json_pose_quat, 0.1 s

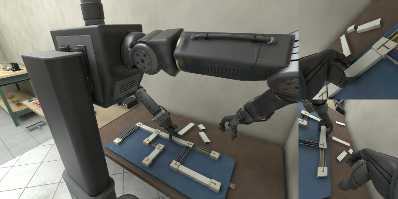R 358 -397 140, 0 0 -100, 64 77 0, 50, tips 13 8 104, 20 71 105, 5 71 106, -8 34 56, -18 33 50. L 341 -134 15, -1 0 -100, -100 -1 1, 23, tips 12 -20 104, 20 -55 105, 4 -55 104, -9 -36 47, -18 -35 43. Base. Camera -282 -465 580, 72 56 -42, 60 -80 -5
{"right": {"position": [0.358, -0.397, 0.140], "rotation": [0.000, -0.341, -0.940, 0.000], "gripper": 0.050, "thumb": [0.013, 0.008, 0.104], "index": [0.020, 0.071, 0.105], "middle": [0.005, 0.071, 0.106], "ring": [-0.008, 0.034, 0.056], "little": [-0.018, 0.033, 0.050]}, "left": {"position": [0.341, -0.134, 0.015], "rotation": [0.004, 0.710, -0.704, -0.006], "gripper": 0.023, "thumb": [0.012, -0.020, 0.104], "index": [0.020, -0.055, 0.105], "middle": [0.004, -0.055, 0.104], "ring": [-0.009, -0.036, 0.047], "little": [-0.018, -0.035, 0.043]}, "base": [0.000, 0.000, 0.000]}

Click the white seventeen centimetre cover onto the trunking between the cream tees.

{"right": {"middle": [0.005, 0.072, 0.106]}, "left": {"position": [0.341, -0.133, 0.005], "rotation": [0.004, 0.710, -0.704, -0.007], "gripper": 0.008, "thumb": [0.017, -0.055, 0.090], "index": [0.018, -0.038, 0.099], "middle": [0.004, -0.038, 0.097], "little": [-0.018, -0.034, 0.043]}}
